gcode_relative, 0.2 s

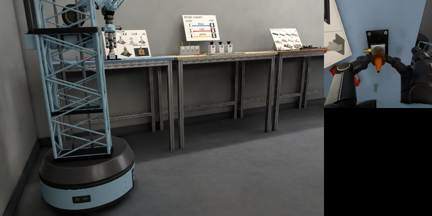R 562 -165 976, 0 0 -100, -99 -10 0, 32, tips 0 -28 175, 30 99 175, 0 28 177, -30 99 175. Base. Camera -1528 -344 922, 97 -11 -24, -12 -99 -4

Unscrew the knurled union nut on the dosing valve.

G91 G1 X0.0 Y0.0 Z0.0 A0.0 B0.0 C12.8 S17.3
